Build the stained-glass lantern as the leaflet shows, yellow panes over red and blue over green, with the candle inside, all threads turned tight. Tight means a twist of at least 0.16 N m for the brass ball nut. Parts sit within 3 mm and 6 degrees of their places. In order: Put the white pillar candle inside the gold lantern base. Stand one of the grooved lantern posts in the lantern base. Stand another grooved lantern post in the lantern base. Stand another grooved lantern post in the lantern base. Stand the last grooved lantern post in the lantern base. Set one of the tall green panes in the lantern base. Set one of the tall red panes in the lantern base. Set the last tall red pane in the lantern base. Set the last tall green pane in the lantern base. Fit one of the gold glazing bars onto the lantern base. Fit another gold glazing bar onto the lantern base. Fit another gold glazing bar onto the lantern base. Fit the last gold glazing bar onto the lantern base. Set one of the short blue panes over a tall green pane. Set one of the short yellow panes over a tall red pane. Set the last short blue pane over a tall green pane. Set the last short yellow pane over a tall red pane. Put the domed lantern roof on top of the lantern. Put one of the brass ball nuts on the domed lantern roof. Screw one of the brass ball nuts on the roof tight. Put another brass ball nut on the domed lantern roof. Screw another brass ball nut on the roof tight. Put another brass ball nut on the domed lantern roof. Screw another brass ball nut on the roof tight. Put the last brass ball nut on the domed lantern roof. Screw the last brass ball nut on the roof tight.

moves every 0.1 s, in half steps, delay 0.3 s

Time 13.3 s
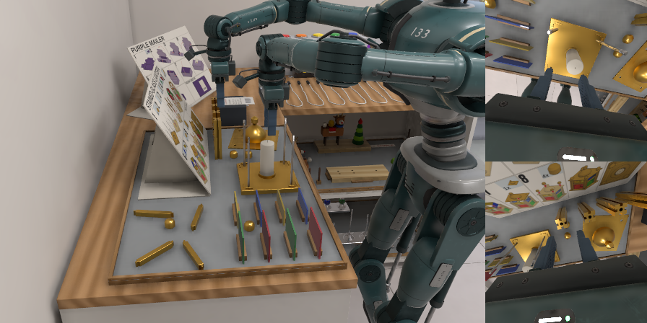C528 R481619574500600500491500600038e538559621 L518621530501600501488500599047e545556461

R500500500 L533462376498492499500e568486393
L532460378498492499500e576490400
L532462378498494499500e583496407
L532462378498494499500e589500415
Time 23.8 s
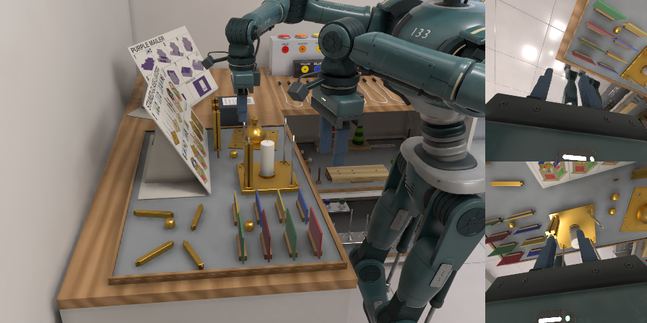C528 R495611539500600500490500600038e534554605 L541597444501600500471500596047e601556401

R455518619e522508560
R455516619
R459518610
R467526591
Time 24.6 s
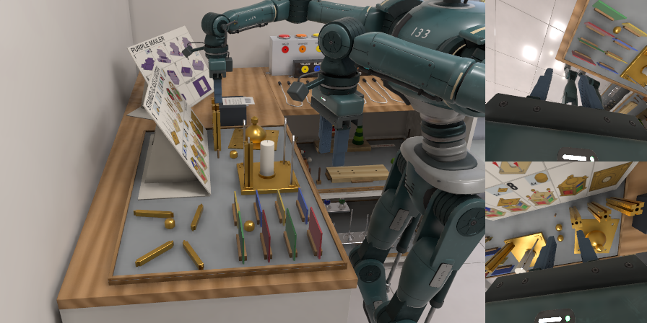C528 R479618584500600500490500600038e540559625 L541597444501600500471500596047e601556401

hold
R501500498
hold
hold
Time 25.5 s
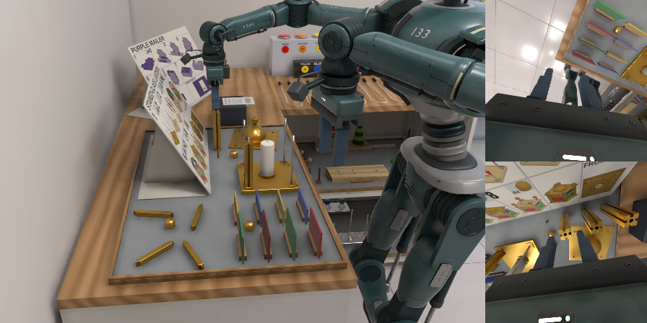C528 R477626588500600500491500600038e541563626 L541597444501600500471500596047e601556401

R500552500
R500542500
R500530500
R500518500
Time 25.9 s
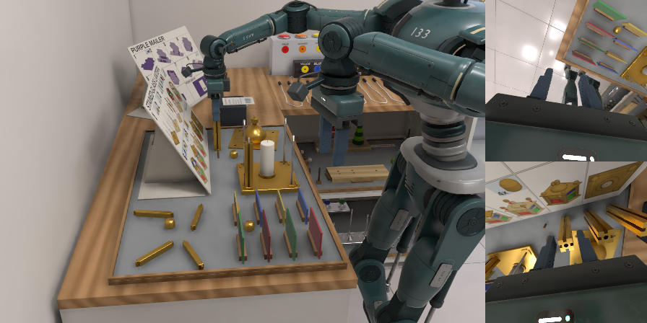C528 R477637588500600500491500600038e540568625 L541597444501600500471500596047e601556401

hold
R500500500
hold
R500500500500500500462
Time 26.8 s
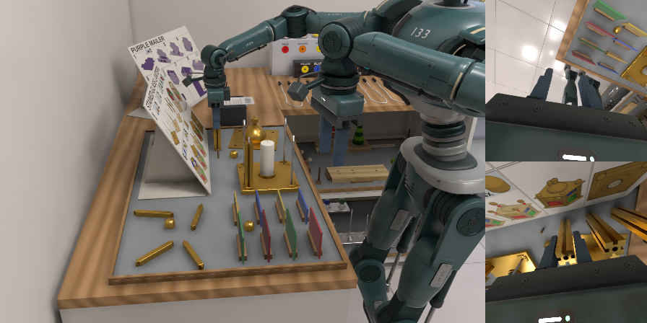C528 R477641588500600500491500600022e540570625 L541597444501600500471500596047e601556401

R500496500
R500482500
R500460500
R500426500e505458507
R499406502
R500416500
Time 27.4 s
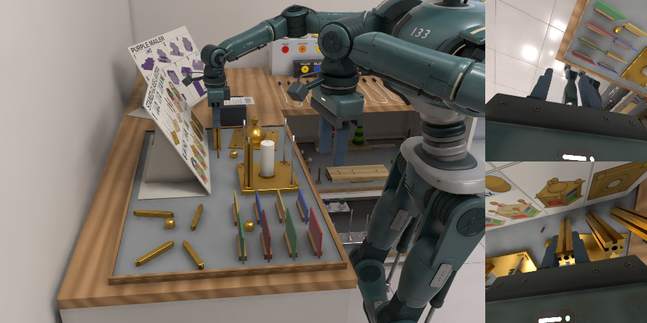C528 R477639588500600500491500600022e540568625 L541597444501600500471500596047e601556401

R500444500
R500472500
hold
hold
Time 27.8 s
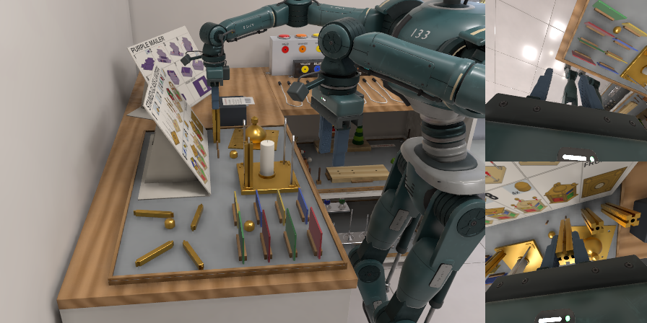C528 R478622588500600500491500600022e541560626 L541597444501600500471500596047e601557401

hold
R506492489
R513482477
R525462456
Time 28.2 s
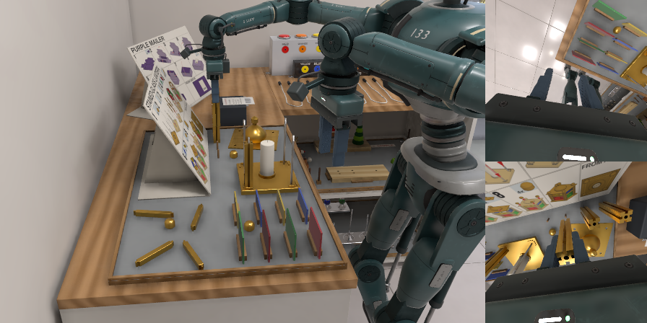C528 R478620588500600500491500600022e541560626 L541597444501600500471500596047e601557401

R538448438
R546438425
R548434419
R550430417
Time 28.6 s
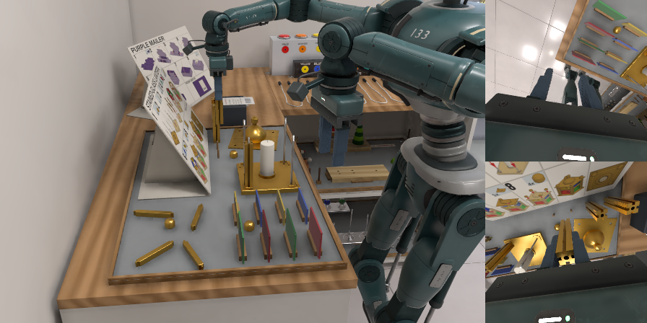C528 R481615581500600500491500600022e541558626 L541597444501600500471500596047e601557401

R548432419
R543442429500498500500
R536456442
R525486459
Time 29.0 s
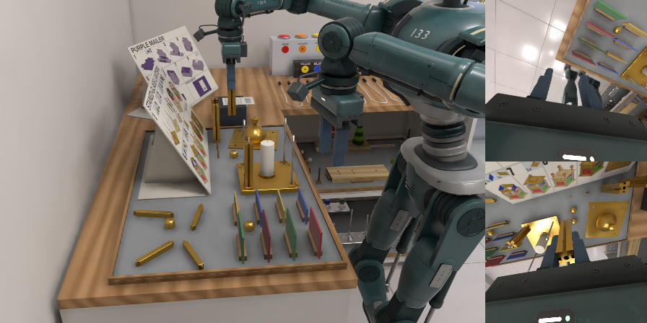C528 R493599562500600500491500600022e540549619 L541597444501600500471500596047e601557401

R515514474498500499500e494498488
R507530488
R502532497
R500522500
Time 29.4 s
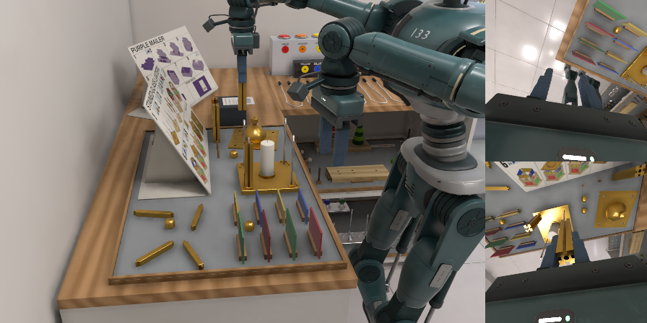C528 R498595552500600500490500600022e538546615 L541597444501600500471500596047e601556401

hold
hold
hold
R500500500
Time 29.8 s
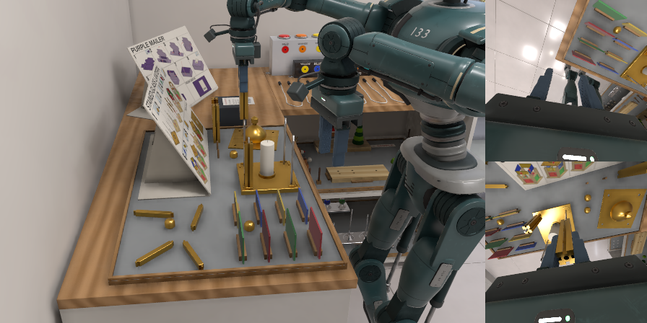C528 R499599552500600500490500600022e538548615 L541597444501600500471500596047e601556401

R500504500
R500506500
R500508500
R500510500
R500510500
hold
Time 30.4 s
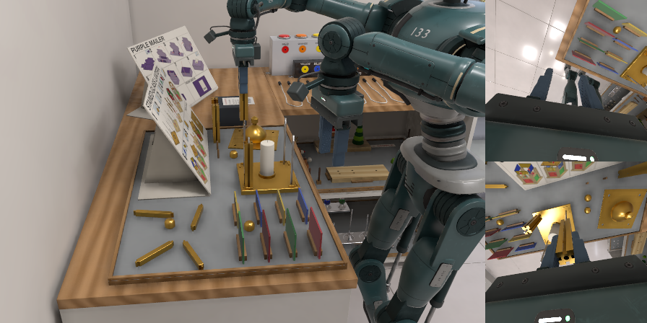C528 R499600552500600500490500600022e538548615 L541597444501600500471500596047e601556401

R500500500
hold
hold
R500516500
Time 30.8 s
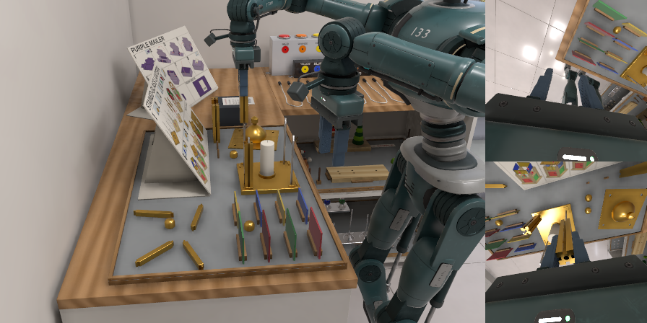C528 R499602552500600500490500600022e538549615 L541597444501600500471500596047e601556401

R500538500
R500566500
R499586502
R499594502
R500592500e494540498
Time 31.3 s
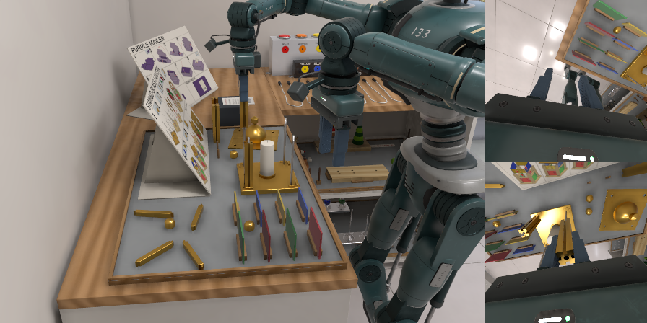C528 R499607552500600500490500600022e537551615 L541597444501600500471500596047e601556401

R500586500e493536492
R499576502e495532493
R499554502e497526495
R499532502e498514496
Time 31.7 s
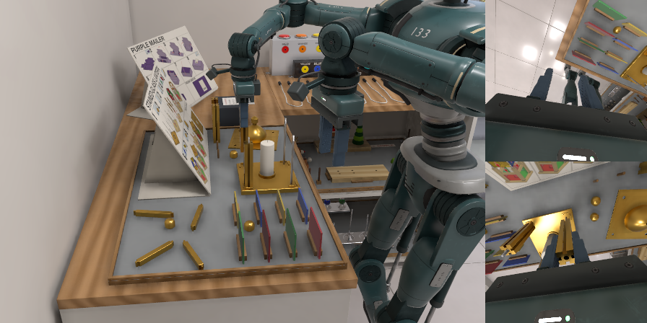C528 R499627552500600499490500600022e536560615 L541597444501600500471500596047e601556401

R499514502
hold
hold
hold
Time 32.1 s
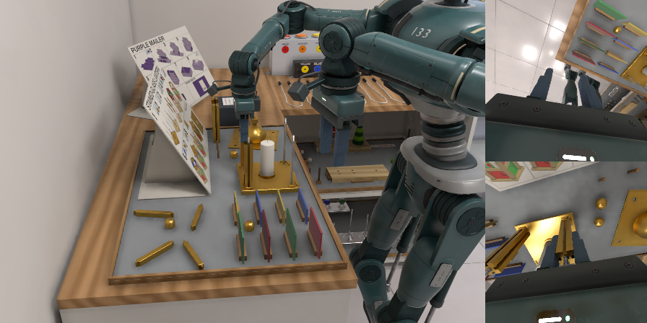C528 R499636552500600500490500600022e535565614 L542597444501600500471500596047e601556401

R499506502
R499502502
R499498502498500499500
R500496500
R500500500
R500504500
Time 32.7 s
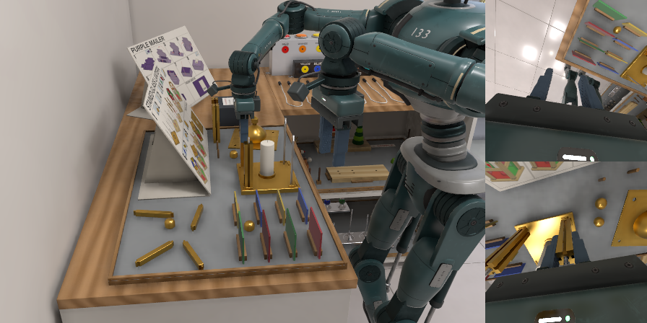C528 R499636552500600500490500600022e535564614 L541597444501600500471500596047e601556401

R499508502
R499506502
hold
hold
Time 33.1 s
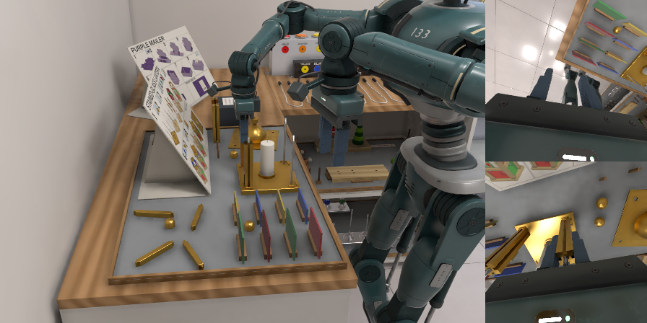C528 R499637552500600499490501600022e535565614 L541597444501600500471500596047e601556401

R499502502500500500516
hold
hold
hold
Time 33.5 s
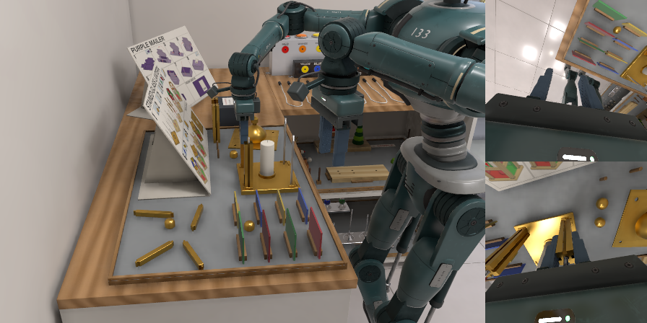C528 R498637552500600499490501600027e535565614 L541597444501600500471500596047e601556401

R501490498
R500474500
R500444500
R499412502500502500500
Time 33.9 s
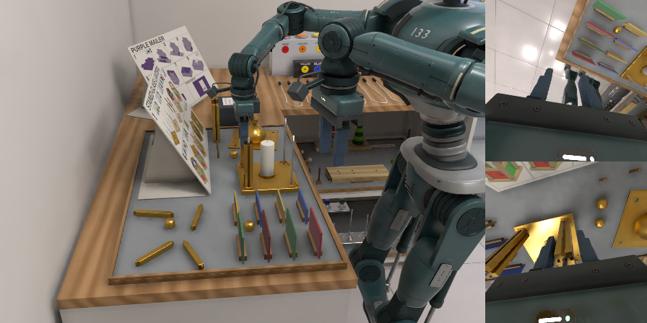C528 R499637552500600499490501600038e535565614 L541597444501600500471500596047e601556401

R495398513500512500500
R484406533500530500500
R472434562500554500500
R458468589500578500500e522480543
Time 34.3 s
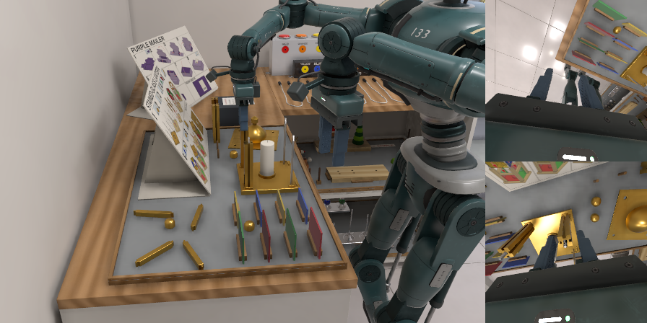C528 R498621553500600499494501600038e536558616 L541597444501600500471500596047e601556401

R451496609501594498500
R448512615501602498500
R447520616502604501500
R447522616502602501500
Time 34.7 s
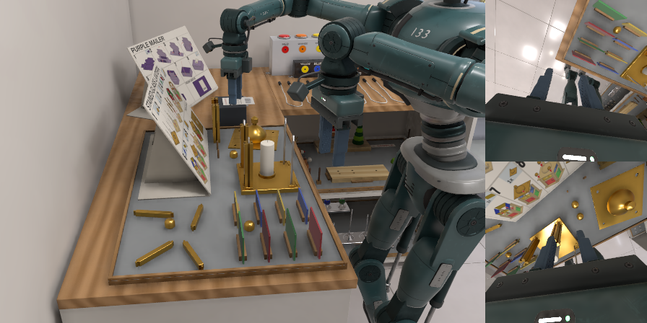C528 R492612567499600499536501593038e540554622 L541597444501600500471500596047e601556401

R452524607500594500500
R461528589500578500500
R473532560502554501500
R485536532502530501500
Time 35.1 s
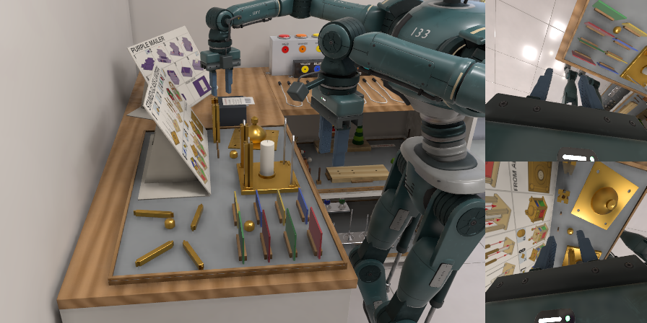C528 R481616592500600499590500543038e544556630 L541597444501600500471500596047e601556401

R493530512
R498516503500502500500
hold
hold
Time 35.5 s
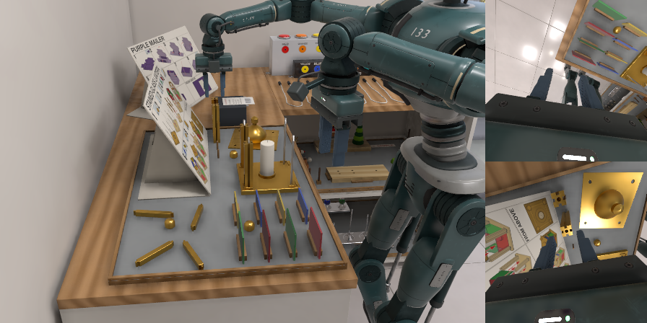C528 R476623603500600500600500509038e544560632 L541597444501600500471500596047e601556401

hold
hold
R501500498
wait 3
R500512500
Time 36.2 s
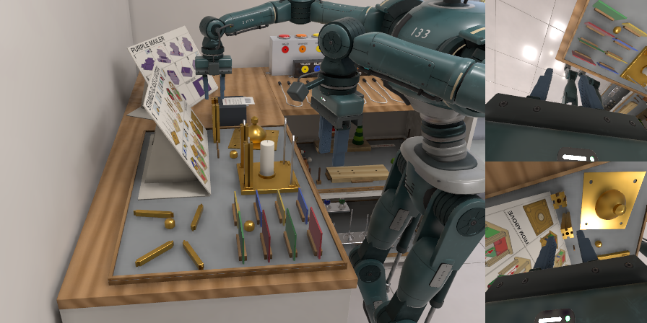C528 R476624603500600500600500509038e544560632 L541597444501600500471500596047e601556401

R500524500e495504496
R500540500e498506496
R500550500500498500500e498514496
R501554498e495528496
R500550500e494526495
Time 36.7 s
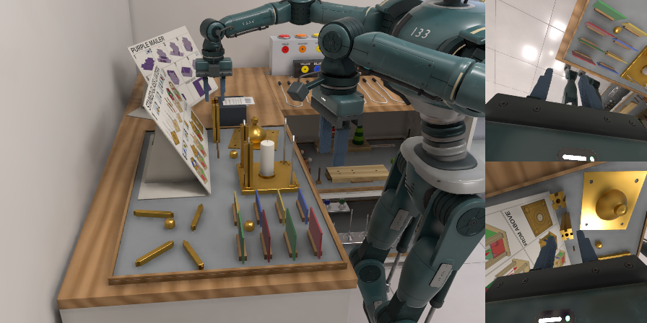C528 R476626603500600500600500509038e544561632 L541597444501600500471500596047e601556401

R500544500
R500532500
R501518498
hold
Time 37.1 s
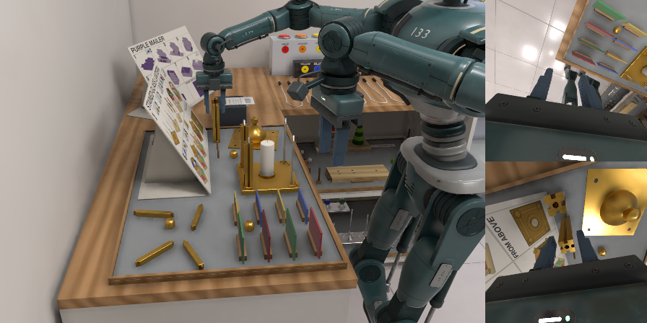C528 R476637603500600500599500510038e543565631 L541597444501600500471500596047e601556401

hold
hold
R499498502500500500462
hold
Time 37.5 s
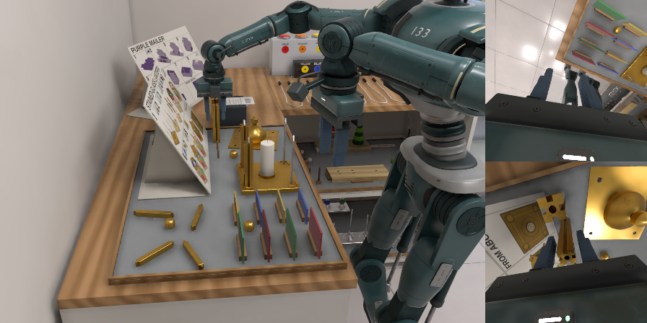C528 R476641603500600500599500510038e543567630 L541597444501600500471500596047e601556401

R500500500
hold
hold
hold
R498490499
